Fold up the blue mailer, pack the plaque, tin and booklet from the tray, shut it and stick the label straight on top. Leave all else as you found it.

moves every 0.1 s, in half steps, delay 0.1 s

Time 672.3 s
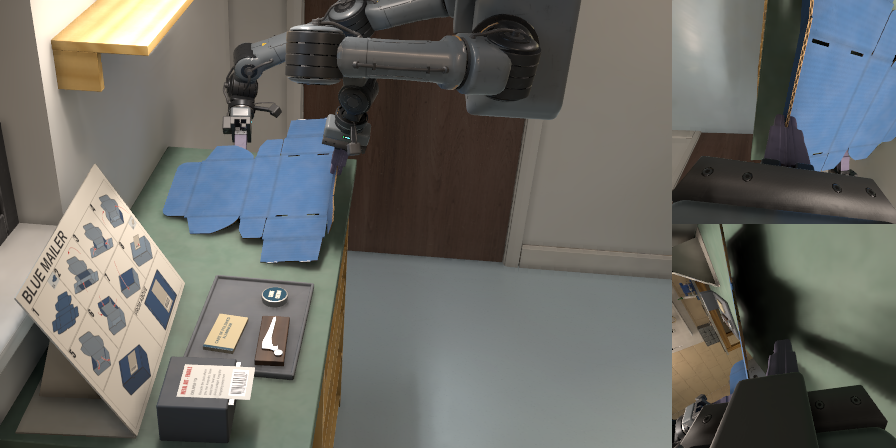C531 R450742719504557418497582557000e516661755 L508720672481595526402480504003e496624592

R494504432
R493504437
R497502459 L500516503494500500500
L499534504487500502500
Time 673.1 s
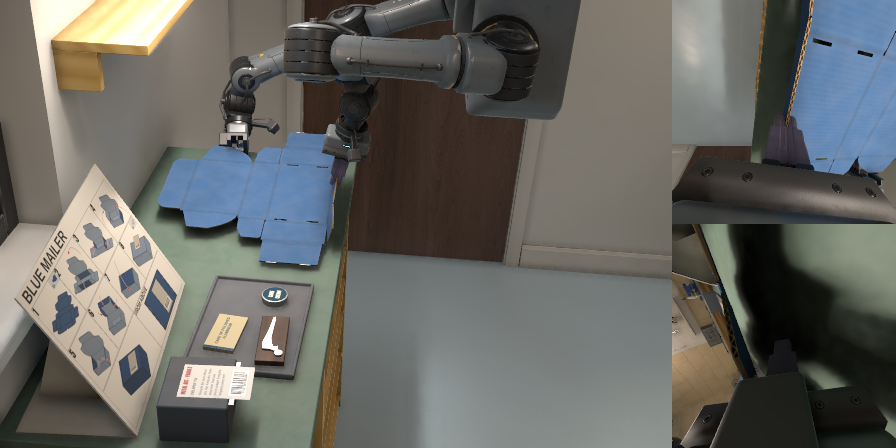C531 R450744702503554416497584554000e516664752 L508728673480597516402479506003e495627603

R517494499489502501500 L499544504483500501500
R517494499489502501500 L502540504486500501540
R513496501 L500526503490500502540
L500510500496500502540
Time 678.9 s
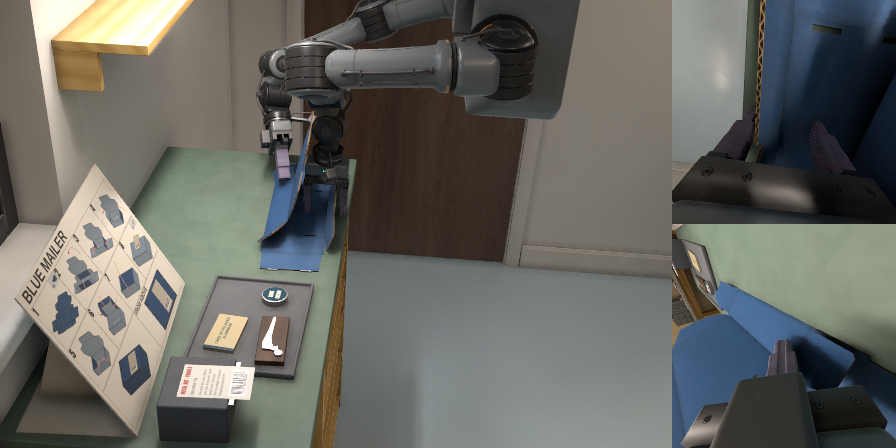C531 R478740697515564425484576562000e533667778 L502748675498600500400498509070e495639613

R489472501484498494500
R472468501484500494500
R460476502491500495500
R455486502500500497500
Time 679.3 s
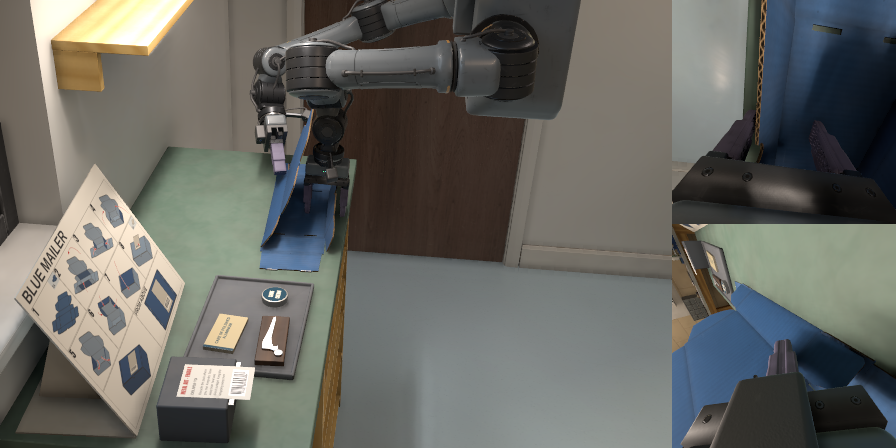C531 R475735698517556419487583555000e530666775 L503748675497600500400497510070e495639613

R455498508507502501500
R455520540514514502500
R460536571521526503500
R479546565523532502500
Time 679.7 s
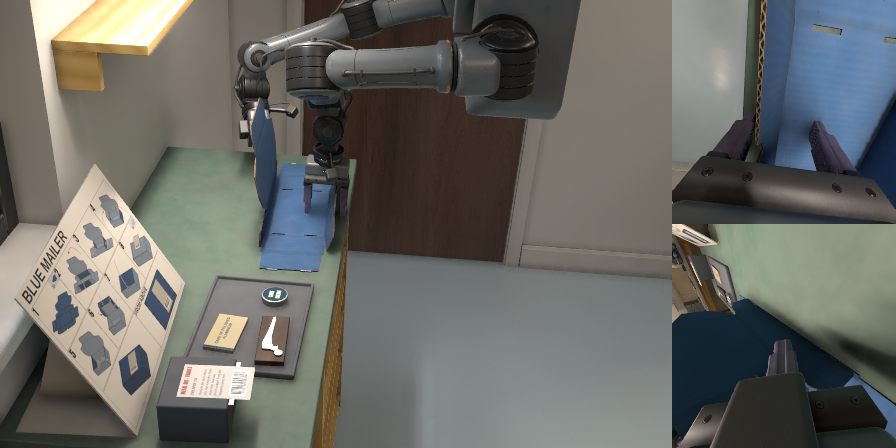C531 R464734701514560421489580559000e523662769 L503748675497600500400497510070e495639613

R496546537520532502500
R504528517513522501500
R502508507
hold
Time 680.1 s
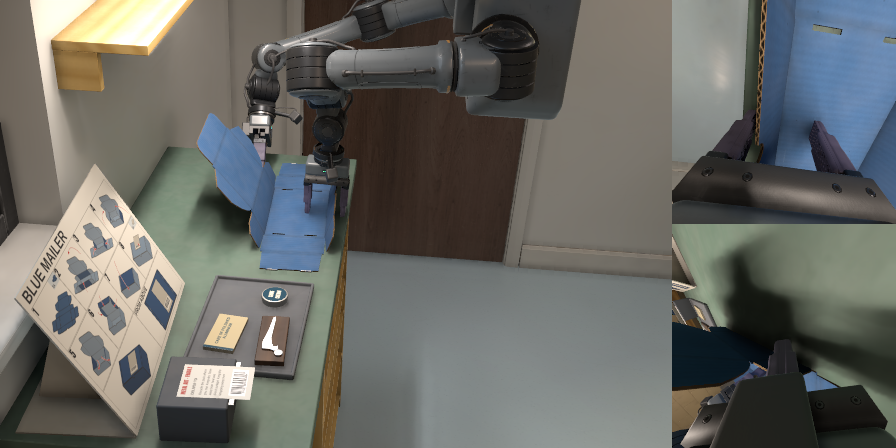C531 R462743710499570428501572570000e531667777 L503748675497600500400497510070e495639613

hold
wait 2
R503502500
R506502500
hold
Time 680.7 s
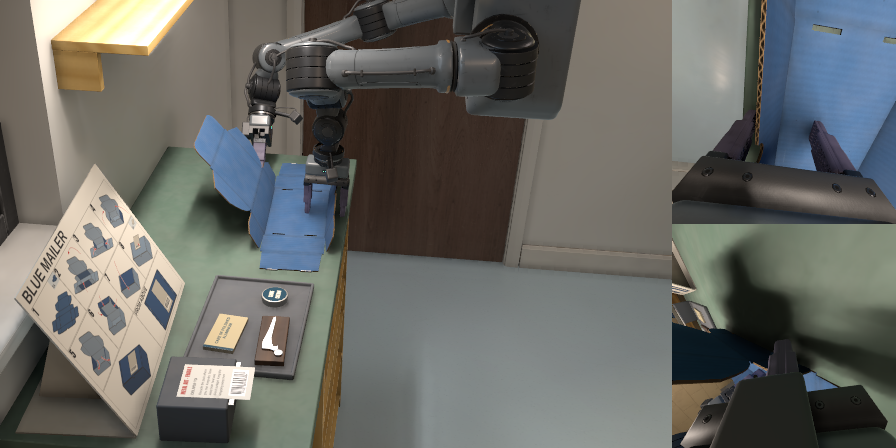C531 R461743711497570429503571570000e531667777 L503748675497600500400497510070e495639613

hold
hold
R520500513
R544500523
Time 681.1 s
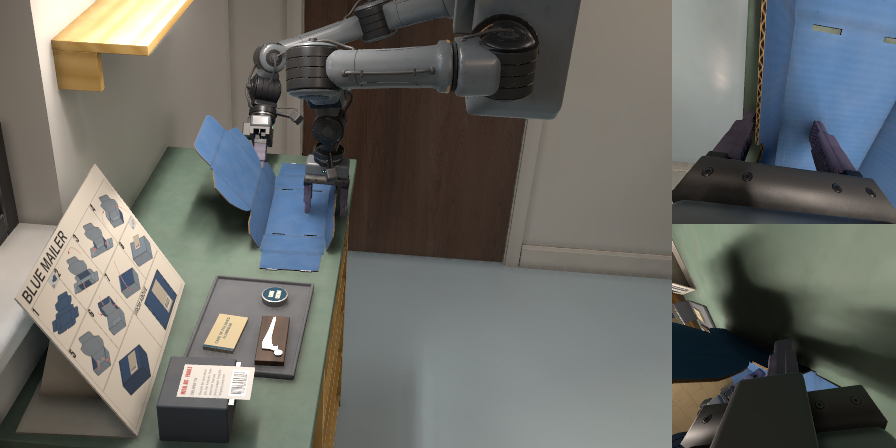C531 R462743711497570429502571570000e532667778 L503748675497600500400497510070e495639613

R556498518e546498547
R558494498500500500500
R553488478
R546484461
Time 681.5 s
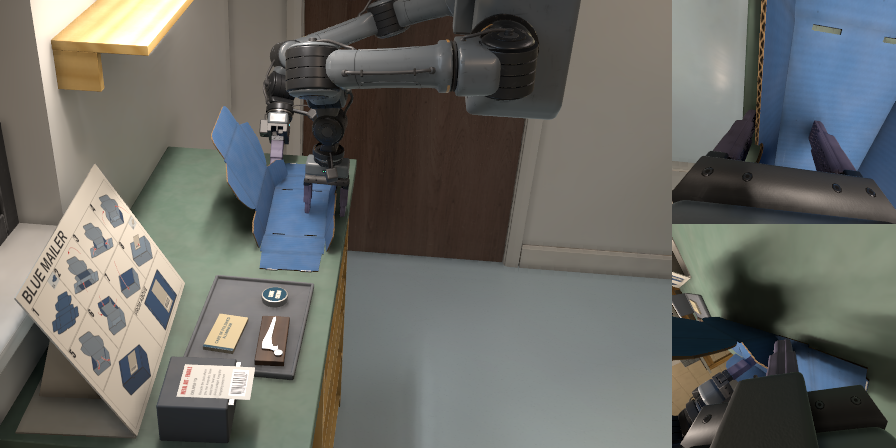C531 R473742712497571429502571571000e541667787 L503748675497600500400497510070e495639613

R532486453
R519492452
R513500450
R509508451
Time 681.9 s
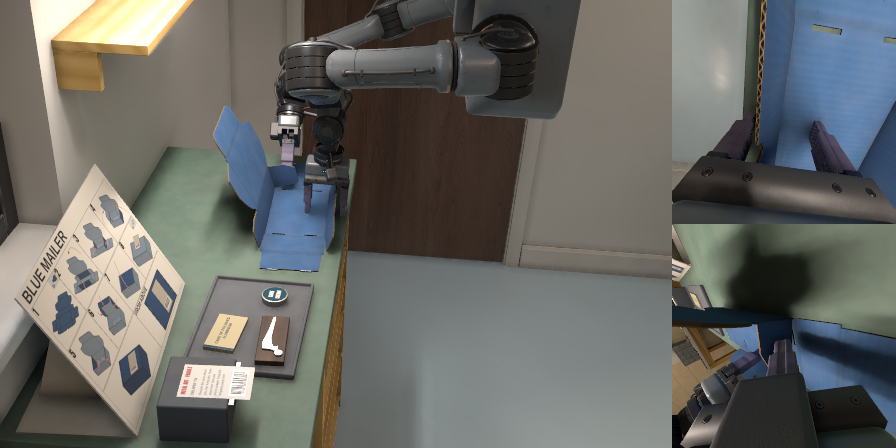C531 R479739702497571429502571571000e544669788 L503748675497600500400497510070e495639613

R502514450
R492516455
R481516467
R476514479
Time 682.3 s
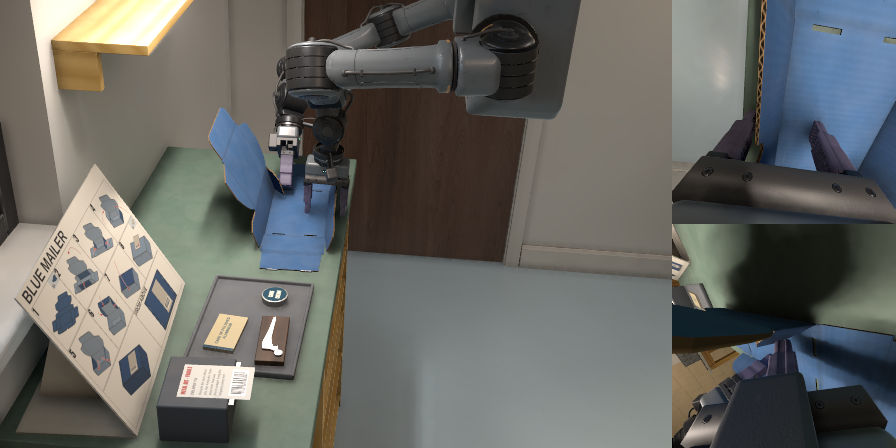C531 R478742692497571429502571570000e541673783 L503748675497600500400497510070e495639613

R481508488
R492502500
R517490526e516486528
R537478555
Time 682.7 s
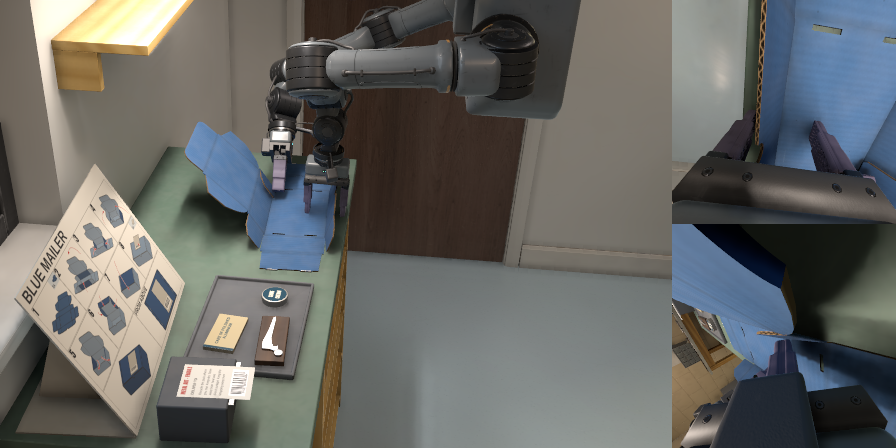C531 R475743690497570429502571570000e537674778 L503748675497600500400497510070e495639613

R526480575
R511492580
R537508593
R582520601
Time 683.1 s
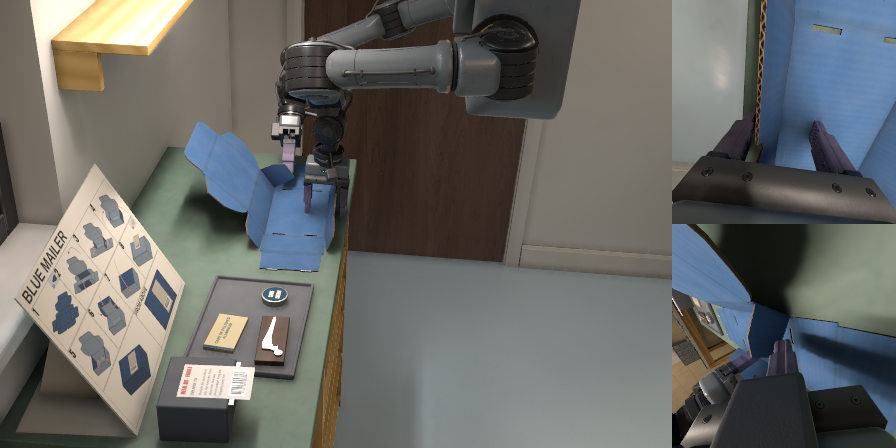C531 R480740707497571429502571570000e544669789 L503748675497600500400497510070e495639613

R610516581
R613506548
R606502520e574464543
R591500498
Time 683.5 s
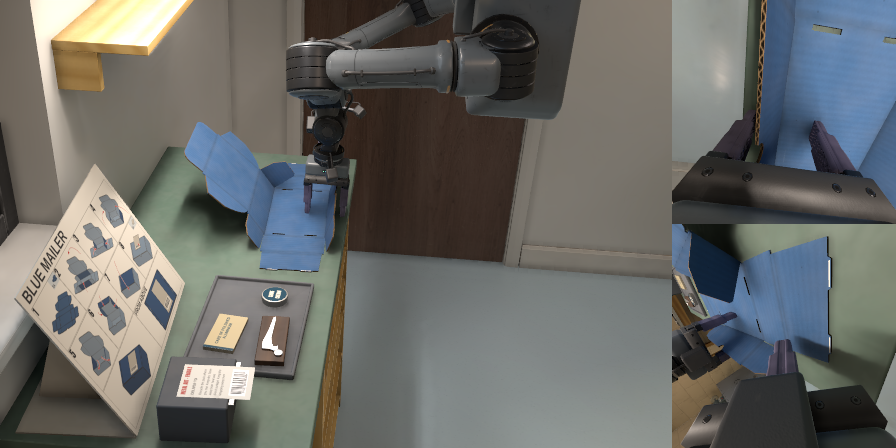C531 R504742722497571429502571571000e564663802 L503748675497600500400497510070e495639613

R564500477
R539502460
R513504450
R495506452
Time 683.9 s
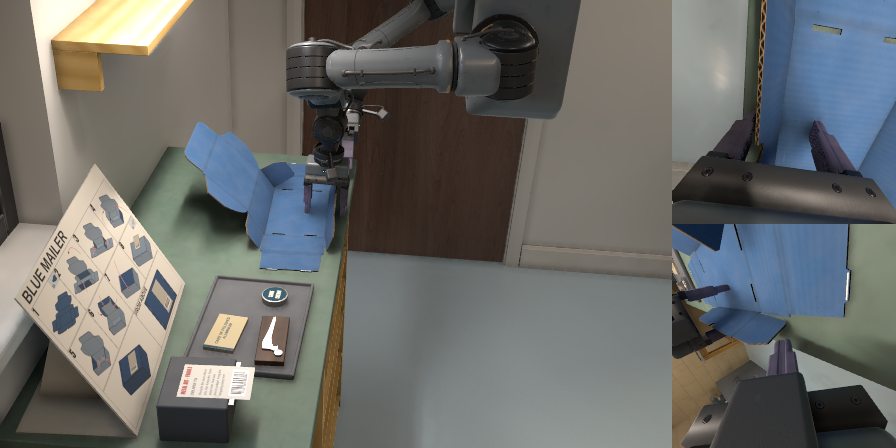C531 R515742717497571429502571571000e572660806 L503748675497600500400497510070e495639613

R478504477
R463502505
R452498511
R448492501
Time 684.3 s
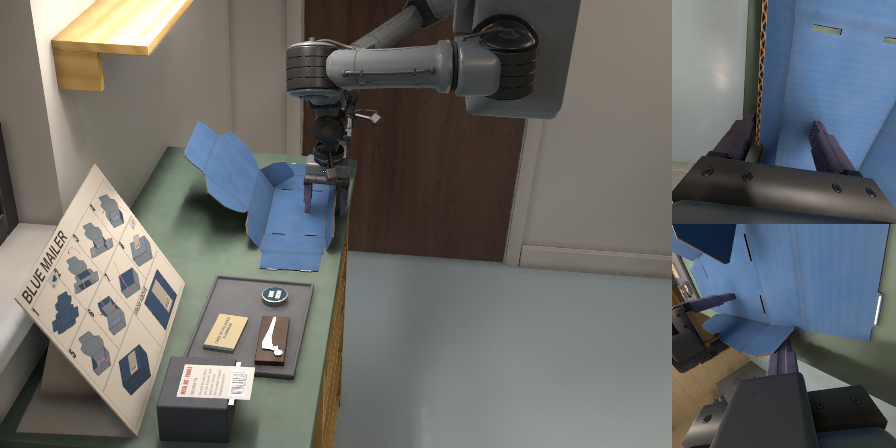C531 R511743712497571429502571571000e568664803 L503748675497600500400497510070e495639613

R448490483
R453488466
R467490456
R481494453
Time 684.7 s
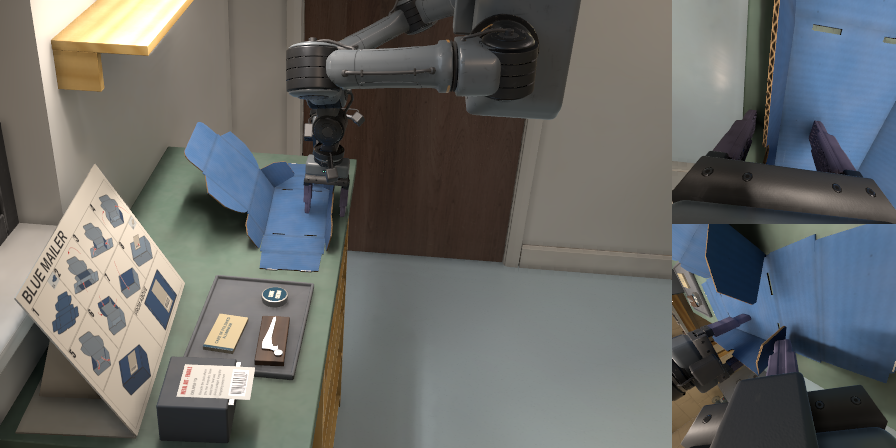C531 R498741707497570429502571570000e559667798 L503748675497600500400497510070e495639613

R486502453
R491508454e475514477
R502512453
R513514455
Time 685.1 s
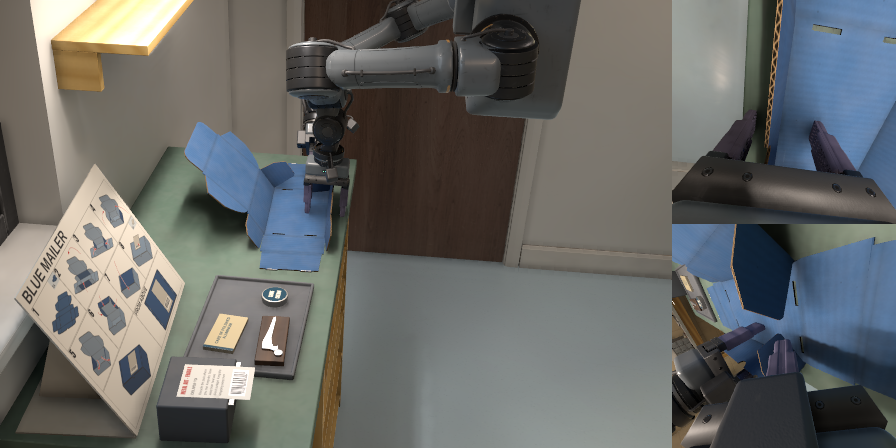C531 R495741696497571429502571571000e553671793 L503748675497600500400497510070e495639613

R524514465
R528512474
R523508486
R517504493
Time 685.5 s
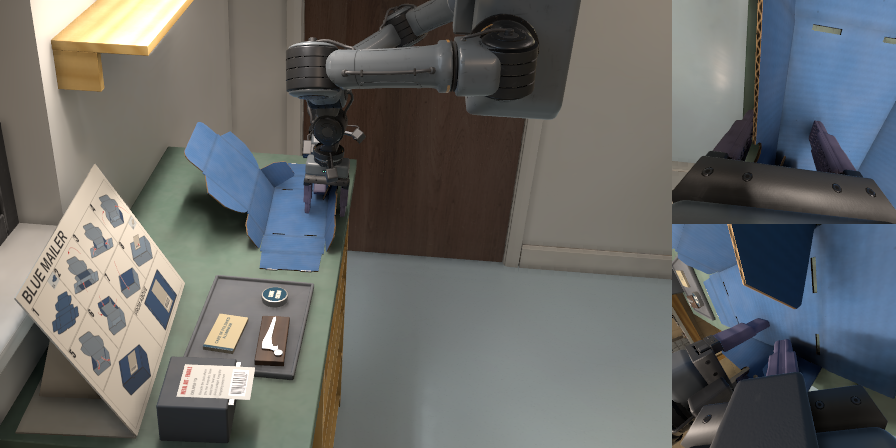C531 R500744689497571429502571571000e552675790 L503748675497600500400497510070e495639613

hold
hold
hold
R482492535
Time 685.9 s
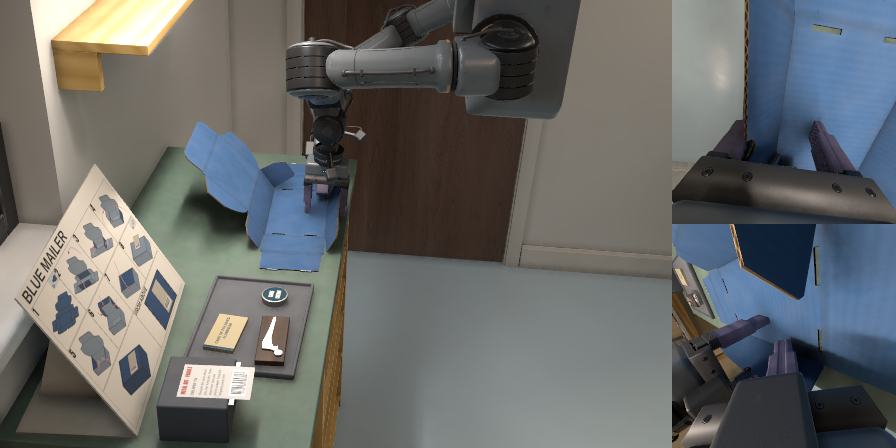C531 R501744688497570429502571570000e553675790 L503748675497600500400497510070e495639613

R465478568
R479466583503494503500
R507464579506486505540 L508512500
R509460559513468512540 L508498500
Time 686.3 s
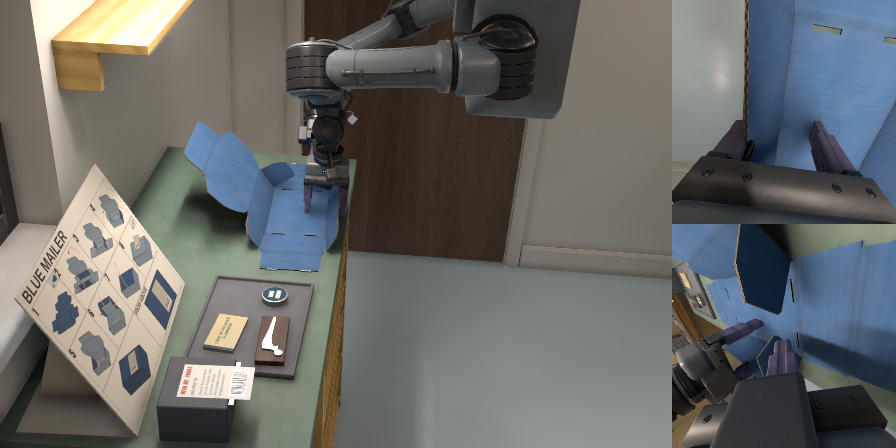C531 R497739702498572430499570572000e554670794 L503748675497600500400497510070e495639613

R493456534522450520540e452454494 L507478498
R482456511528438525540e425456473 L501438493
R477462495530432527540e410454456 L498410490501502499460
R480474477531428528540e401442443 L506418481507514504460
